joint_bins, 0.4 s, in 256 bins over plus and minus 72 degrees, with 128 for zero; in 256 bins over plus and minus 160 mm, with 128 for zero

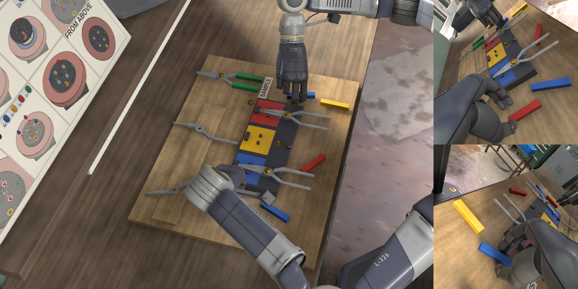R joints 53 65 -75 77 99 -96 -84, 455 -223 28, 0 -1 -100, -30 95 0, 23, tips 14 28 124, 24 66 125, 6 66 126, -10 40 66, -21 39 60. L joints 49 77 -86 80 108 -71 -59, 503 160 54, 0 0 -100, -9 100 0, 23, tips 15 -28 124, 24 -66 125, 6 -66 125, -10 -40 66, -21 -39 59. Torso joints 496. Base. Camera 267 815 1094, 24 -59 -77, -95 -32 -5

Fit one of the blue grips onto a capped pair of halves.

128 128 128 128 128 128 128 26 129 133 128 128 121 128 128 121 128 128 128 128 128 128 128 128 128 128 128 128 128 128 60 128 128 128 128 128 128 128 128 128 128 128 128 128 128 128 128 128 128 128
